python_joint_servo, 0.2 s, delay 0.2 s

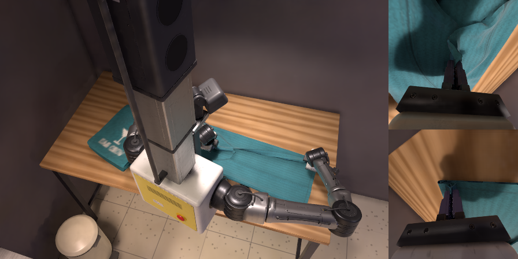R joints 80 71 -97 108 66 -55 -52, 526 -397 33, 42 5 -91, -90 -11 -42, 4. L joints 88 27 -109 135 57 -87 29, 365 79 45, 33 5 -94, 93 12 34, 4. Torso joints 331. Base. Camera -456 -444 1450, 49 37 -79, 53 -84 -6
right.servo_j([1.390, 1.236, -1.692, 1.888, 1.145, -0.953, -0.899])
right.gripper.move(0.004)
left.servo_j([1.534, 0.475, -1.895, 2.355, 0.999, -1.523, 0.511])
left.gripper.move(0.004)
torso.move(0.331)
base.move(0.000, 0.000, 0.000)

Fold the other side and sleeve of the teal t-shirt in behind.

right.servo_j([1.384, 1.234, -1.694, 1.886, 1.139, -0.947, -0.896])
left.servo_j([1.516, 0.473, -1.909, 2.346, 0.972, -1.517, 0.512])
